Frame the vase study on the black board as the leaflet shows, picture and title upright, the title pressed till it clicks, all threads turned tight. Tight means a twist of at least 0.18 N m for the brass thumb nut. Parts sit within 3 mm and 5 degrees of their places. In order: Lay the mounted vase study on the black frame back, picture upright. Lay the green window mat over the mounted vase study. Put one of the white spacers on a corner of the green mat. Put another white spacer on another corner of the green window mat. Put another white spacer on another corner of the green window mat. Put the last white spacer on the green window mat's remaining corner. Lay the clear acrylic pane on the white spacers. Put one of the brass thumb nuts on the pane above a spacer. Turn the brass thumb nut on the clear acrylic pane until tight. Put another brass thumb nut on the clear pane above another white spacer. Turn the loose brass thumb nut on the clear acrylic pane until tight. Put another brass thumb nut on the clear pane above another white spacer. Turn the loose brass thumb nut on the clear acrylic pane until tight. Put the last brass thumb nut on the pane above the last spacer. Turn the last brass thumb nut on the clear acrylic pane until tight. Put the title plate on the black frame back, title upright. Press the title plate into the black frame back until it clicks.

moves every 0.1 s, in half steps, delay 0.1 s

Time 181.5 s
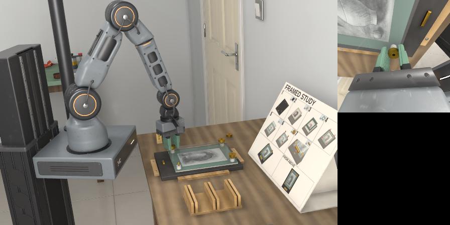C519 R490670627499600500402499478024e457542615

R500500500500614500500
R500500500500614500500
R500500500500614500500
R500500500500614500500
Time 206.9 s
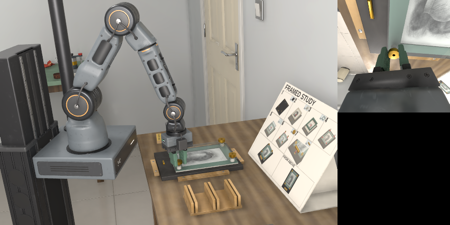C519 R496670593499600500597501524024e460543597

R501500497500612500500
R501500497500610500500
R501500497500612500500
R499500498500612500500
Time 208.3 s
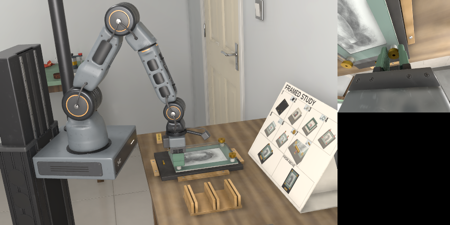C519 R496670593500600500503500400024e460543596

hold
hold
hold
R500500500500492500500
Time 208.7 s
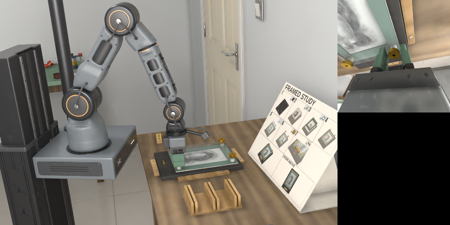C519 R496670593500600500504500400032e460543596

R500500500500452500500
R500500500500410500500
R500500500500394500500
R500500500500390500500
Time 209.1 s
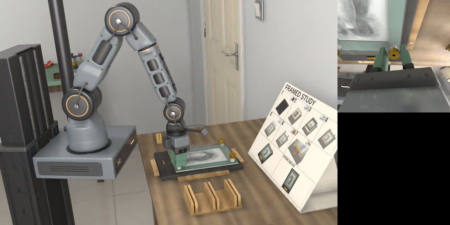C519 R496670593500600500556500417032e460543596

R500500500500388500500
R500500500500388500500
R499500498500390500500
R499500498500390500500
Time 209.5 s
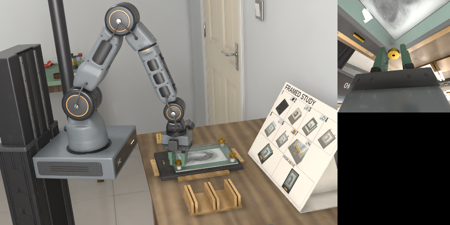C519 R496670593500600500599500487032e460543596

R500500500500390500500
R500500500500390500500
R500500500500390500500
R500500500500388500500
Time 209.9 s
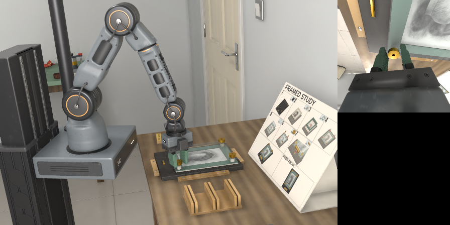C519 R496670593500600500575500566032e460543596

R500500500500390500500
R500500500500390500500
R500500500500390500500
R500500500500388500500
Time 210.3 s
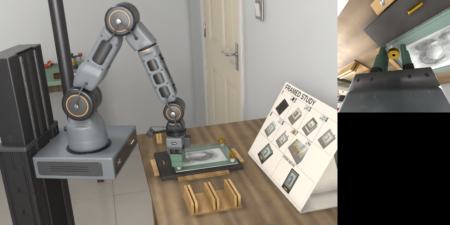C519 R496670593500600500501500600032e460543596

R500500500500388500500
R500500500500390500500
R500500500500390500500
R500500500500390500500
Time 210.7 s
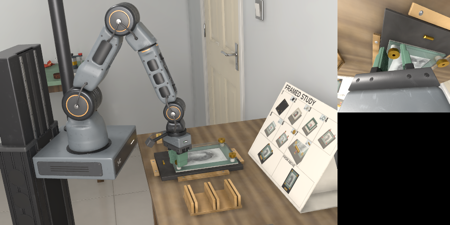C519 R496670593500600500425500567032e460543596

R500498500500390500500
R500498500500390500500
R500500500500388500500
R500500500500388500500
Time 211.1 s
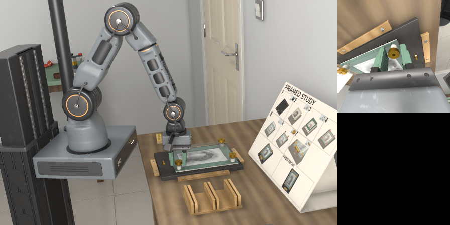C519 R496670593499600500401499489032e460543596

R500500500500390500500
R500500500500398500500
R500500500500436500500
hold
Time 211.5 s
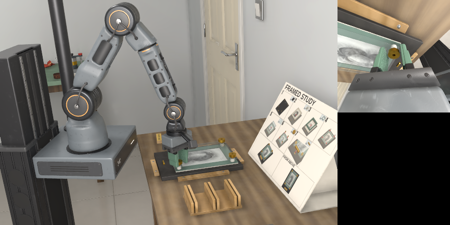C519 R496670593499600500431499428032e460543597

hold
R500500500500500500500
hold
R500500500500500500468
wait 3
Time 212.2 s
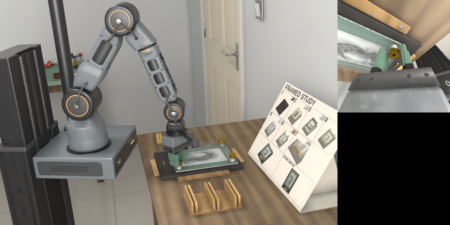C519 R496670593499600500432499427025e460543597

hold
hold
R500500500500508500500
R500500500500548500500
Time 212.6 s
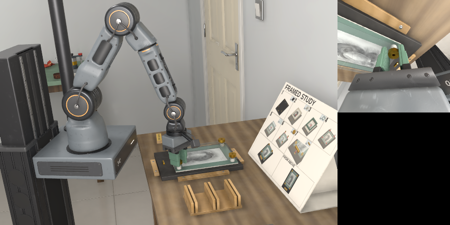C519 R496670593499600500430499428024e460543597

R500500500500588500500
R500500500500606500500
R500500500500610500500
R500500500500610500500
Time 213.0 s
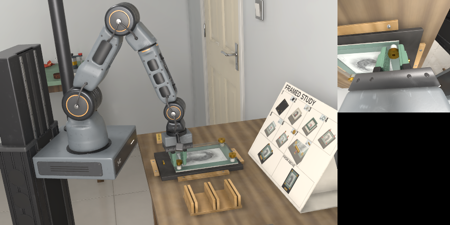C519 R496670593499600500400499495024e460543596

R500500500500610500500
R500500500500610500500
R500500500500610500500
R500500500500610500500
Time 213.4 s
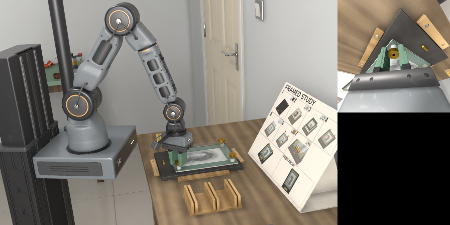C519 R496670593500600500429499571024e460543596

R500500500500612500500
R500500500500610500500
R500500500500610500500
R500500500500610500500
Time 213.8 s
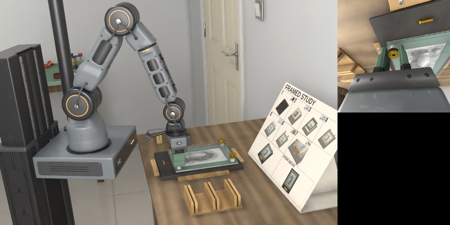C519 R496670593500600500506500600024e460543596

R500500500500610500500
R500500500500610500500
R500500500500612500500
R500500500500610500500
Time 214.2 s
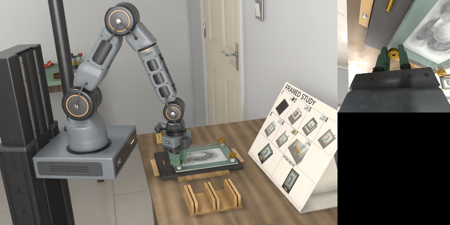C519 R496670593500600500585500553024e460543596

R500500500500610500500
R500500500500610500500
R500500500500610500500
R500500500500610500500
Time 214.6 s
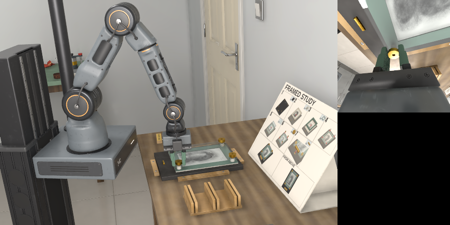C519 R496670593500600500596500472024e460543597

R500500500500610500500
R500500500500612500500
R500500500502612499500
R500500500502610499500
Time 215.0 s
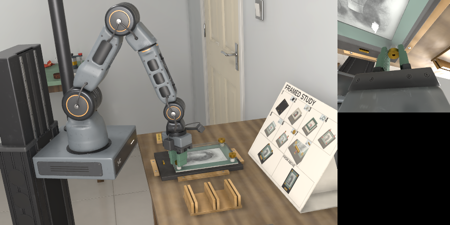C519 R496670593500600500552500415024e460543597

R500500500500602500500
R500500500500562500500
R500500500500522500500
R500500500500504500500
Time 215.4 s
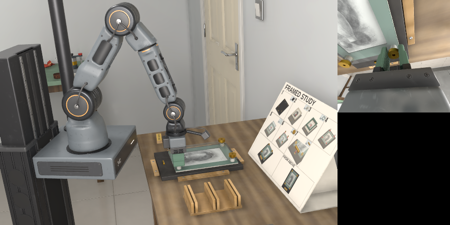C519 R496670593500600500505500400024e460543597

hold
R500500500500500500510
R500500500500500500508
hold
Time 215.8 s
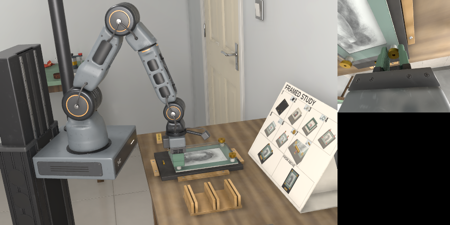C519 R496670593500600500505500400029e460543597

hold
R500500500500492500500
R500500500500452500500
R500500500500410500500
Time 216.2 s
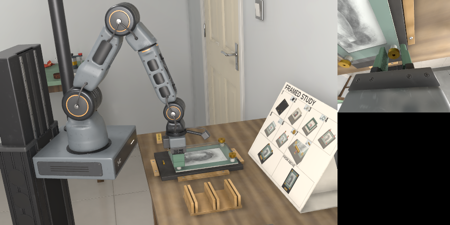C519 R496670593500600500521500402032e460543597

R500500500500392500500
R500500500500388500500
R500500500500388500500
R500500500500388500500
